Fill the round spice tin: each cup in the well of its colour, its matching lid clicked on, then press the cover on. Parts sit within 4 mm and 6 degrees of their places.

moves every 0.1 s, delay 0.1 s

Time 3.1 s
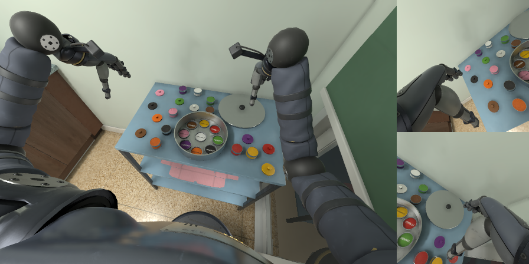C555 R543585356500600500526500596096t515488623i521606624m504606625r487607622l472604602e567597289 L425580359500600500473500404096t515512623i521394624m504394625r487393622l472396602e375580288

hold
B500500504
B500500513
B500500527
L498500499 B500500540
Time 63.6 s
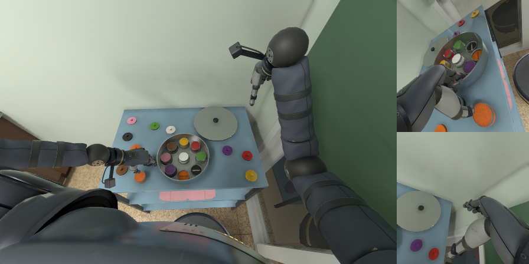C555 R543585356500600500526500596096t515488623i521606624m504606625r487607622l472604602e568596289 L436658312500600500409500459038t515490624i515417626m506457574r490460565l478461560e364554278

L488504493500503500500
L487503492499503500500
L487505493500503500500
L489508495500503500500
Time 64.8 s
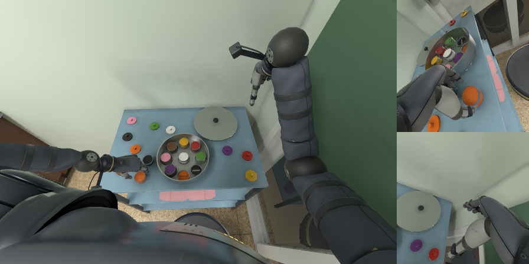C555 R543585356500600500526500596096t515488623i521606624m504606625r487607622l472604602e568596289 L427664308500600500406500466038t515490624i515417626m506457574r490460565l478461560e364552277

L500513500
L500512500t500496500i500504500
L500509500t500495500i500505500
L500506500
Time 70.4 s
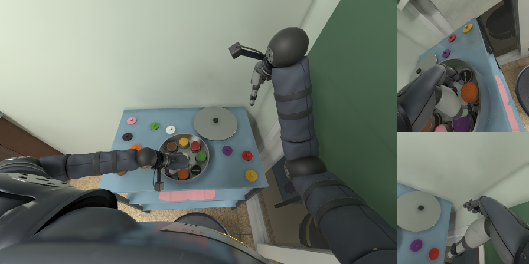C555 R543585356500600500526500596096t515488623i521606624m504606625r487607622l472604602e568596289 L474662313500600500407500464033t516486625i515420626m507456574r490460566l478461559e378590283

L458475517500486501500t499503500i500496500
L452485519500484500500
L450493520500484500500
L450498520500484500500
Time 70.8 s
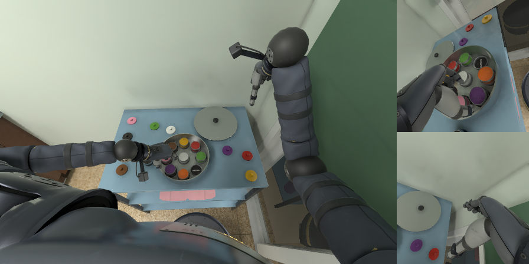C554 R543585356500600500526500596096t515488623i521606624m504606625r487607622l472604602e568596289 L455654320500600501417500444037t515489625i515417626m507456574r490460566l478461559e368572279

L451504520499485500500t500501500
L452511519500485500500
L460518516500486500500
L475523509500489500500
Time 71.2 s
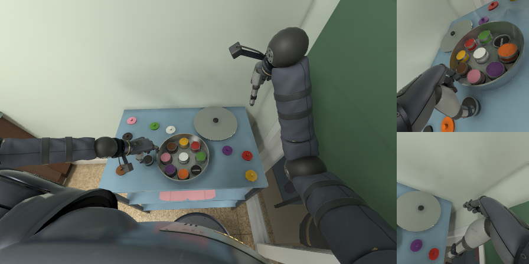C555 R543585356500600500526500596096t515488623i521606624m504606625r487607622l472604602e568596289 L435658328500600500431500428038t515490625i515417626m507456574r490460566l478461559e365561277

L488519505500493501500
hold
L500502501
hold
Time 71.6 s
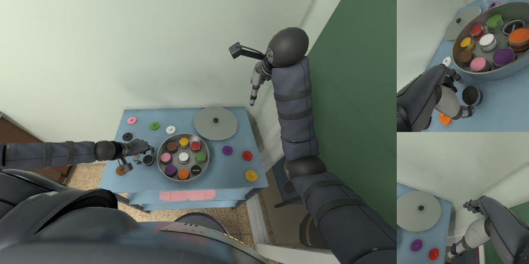C555 R543585356500600500526500596096t515488623i521606624m504606625r487607622l472604602e568596289 L432663329500600500436500424038t515490625i515417626m507456574r490460566l478461559e365564276

hold
hold
L500505500
L500510500
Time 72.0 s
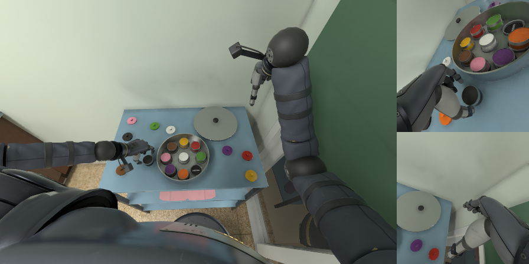C555 R543585356500600500526500596096t515488623i521606624m504606625r487607622l472604602e568596289 L432664329500600500435500424038t515490625i515417626m507456574r490460566l478461559e365565276

L501512500
L500512500t500496500i500504500
L500510500
L500507500t500496500i500504500
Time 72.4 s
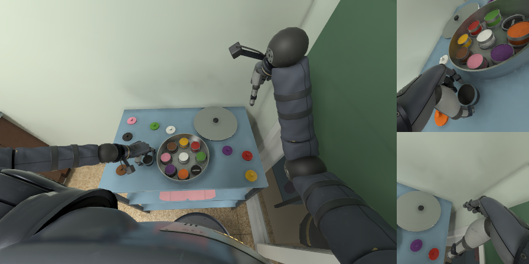C555 R543585356500600500526500596096t515488623i521606624m504606625r487607622l472604602e568596289 L432669329500600500435500424034t515487625i515419626m507456574r490460566l478461559e366570276

Lt500496500i500505500
L500501500i500505500
L500500500t500496500i500506500
Li501504499
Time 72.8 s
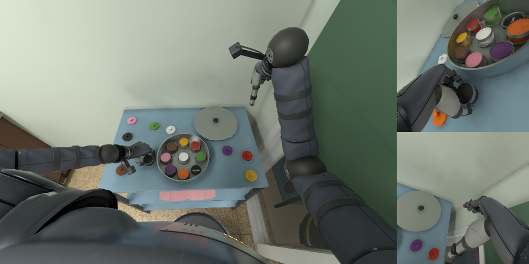C555 R543585356500600500526500596096t515488623i521606624m504606625r487607622l472604602e568596289 L432670329500600500435500424030t515485625i515423626m507456574r490460566l478461559e366570276

Lt501490498i501510498m500500498r500500498l500500498
Lt501483497i502516497m500500497r500500497l501500497
L500498500t502482497i502517497m500500497
L500486500t501482497i502518497m500500497r500500497l501499497
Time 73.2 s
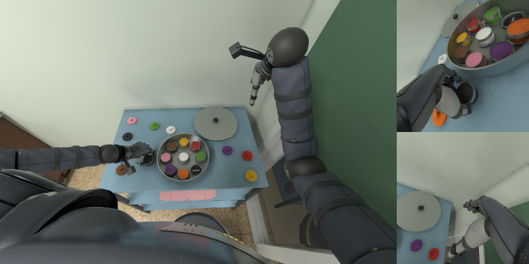C555 R543585356500600500526500596096t515488623i521606624m504606625r487607622l472604602e568596289 L432670329500600500435500424028t515484624i515424625m507456571r490460563l479461557e367570276

L501471500m500500497r500500497
L505459499m500500497l500500498
L512454497m500500497r500500497l500500498
L526460494
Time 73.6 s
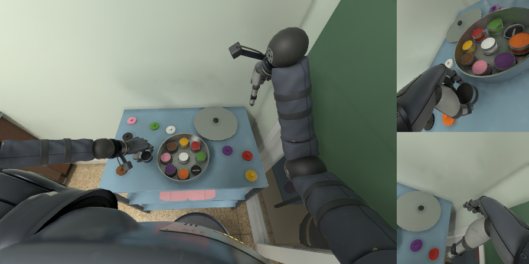C555 R543585356500600500526500596096t515488623i521606624m504606625r487607622l472604602e568596289 L435655329499600500436500424028t515484624i515425625m507456568r490460560l479460554e365558277

L539471493500499499500t502482497m500500497r500499497l500499498
L547483491
L550492491m500500497l500499498
L552499491m500499498r499499499
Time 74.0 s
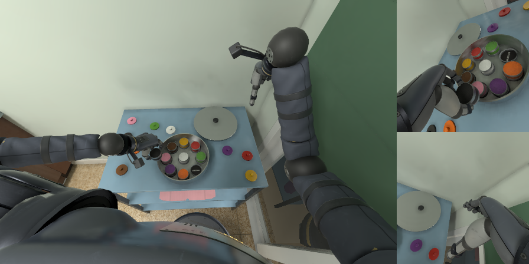C555 R543585356500600500526500596096t515488623i521606624m504606625r487607622l472604602e568596289 L453646326500600500436500423028t515484624i515425625m507456565r490459557l479459552e367570278

L552503490e528564506
L552505490e535560508
L552506490m500499499r500499499l500499500
L551507491
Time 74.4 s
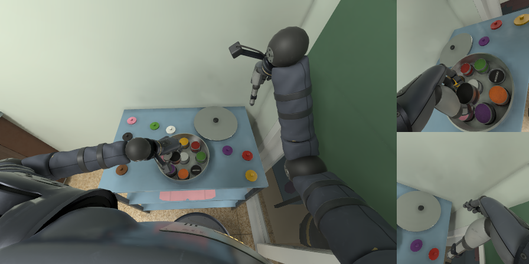C555 R543585356500600500526500596096t515488623i521606624m504606625r487607622l472604602e568596289 L475648322500600500436500423029t515484624i515425625m507455563r490458557l478459551e381596281

L548509491
L539510492
L527510494
L513506497
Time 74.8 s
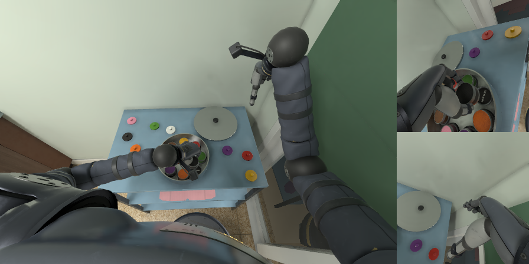C555 R543585356500600500526500596096t515488623i521606624m504606625r487607622l472604602e567596289 L492652319500600500436500423029t515484624i515425625m507454563r490458556l478458551e397611282

L504503499
hold
hold
L499512499
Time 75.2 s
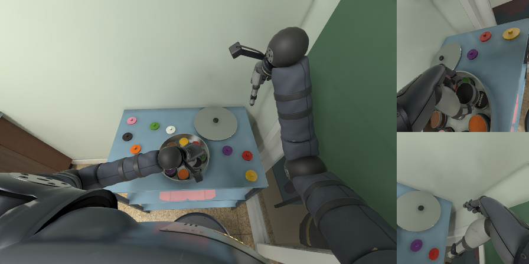C555 R543585356500600500526500596096t515488623i521606624m504606625r487607622l472604602e568596289 L493653318500600500436500423029t515484624i515425625m507454563r490458556l478458551e399612281

L499524499
L499529498
L500527499
L500522499
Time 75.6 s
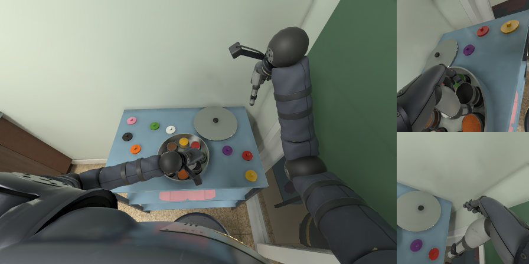C555 R543585356500600500526500596096t515488623i521606624m504606625r487607622l472604602e568596289 L493664318500600500436500423029t515484624i515425625m507454563r490458556l478458551e399614278

L500516500t501486498i501513498
L500510500t500495500i500504500
L500505500t500501500i500499500
Lt500502500i500498500
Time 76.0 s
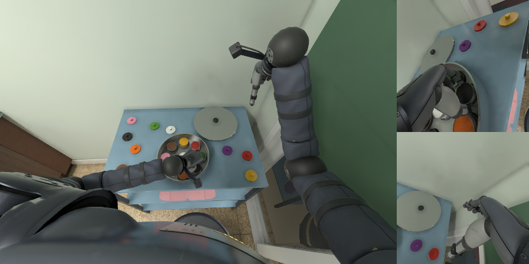C555 R543585356500600500526500596096t515488623i521606624m504606625r487607622l472604602e568596289 L493669318500600500436500423031t515485625i515424626m507454563r490458556l478458551e399615276

Lt500503500i500498500
hold
hold
L504484500500501500500t500499500i500499500m500501504r500502502l500501501e501498508
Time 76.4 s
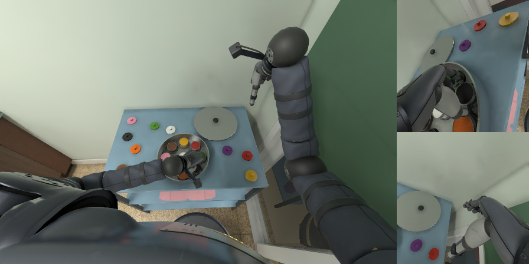C555 R543585356500600500526500596096t515488623i521606624m504606625r487607622l472604602e568596289 L493669318500600500436500423034t515487625i515422626m507454563r490458556l478458551e399615276

L511470499500502500500t500499500m500502507r500502506l501502505e506499514
L527467498500506501500m500502507l500501503e520504519
L542473496500510500500t500495500i500505500m500501508r500500508l501502507e535510522
L553483495500512500500t500488500i500513500r500500505e544512522
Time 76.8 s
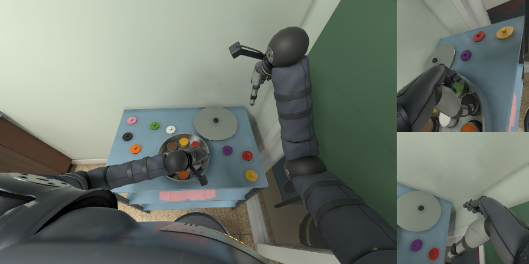C554 R543585356500600500526500596096t515488623i521606624m504606625r487607622l472604602e568596289 L503657317500600500430500429031t515486625i515422626m507457571r490460563l478460556e407616284

L556494494500513500500t500488500i500513500
L557501494500513500500t500489500i500507500
L557505494500513500500t500499499i501505499
L557507494500512500500t500494498i501510497m500500499r500500499l500500499
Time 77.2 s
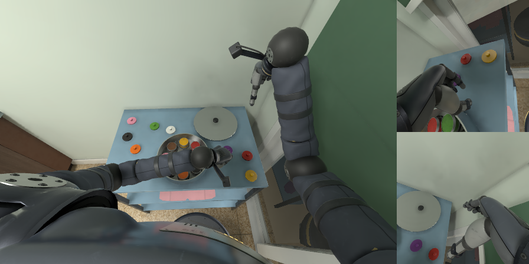C555 R543585356500600500526500596096t515488623i521606624m504606625r487607622l472604602e568596289 L527656315499600500418500443013t515473624i515434626m507457574r490460566l479461559e428620291

L556508494500512499500t500500499i500503500m499500500r500500501l500499500
L556509494500512499500t501493499i501506499m500500499r500500499l500500499
L554510495500512499500t501489498i502509498m500500497r500500497l500500498
L544512496500510499500t500501501i500497500m500500501r500499500l500500501
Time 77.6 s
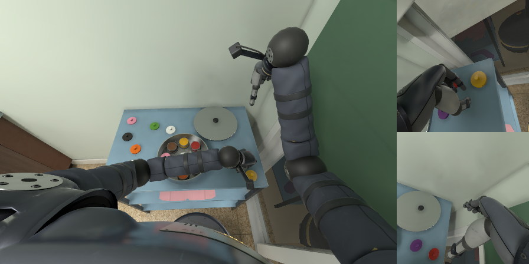C555 R543585356500600500526500596096t515488623i521606624m504606625r487607622l472604602e568596289 L551660313500600500409500459003t516467623i516442624m506457572r490460565l479461558e449619295

L530512497500508499500t499503501r500500501
L515508498t499506502
Li499497501
L499501500500500500500
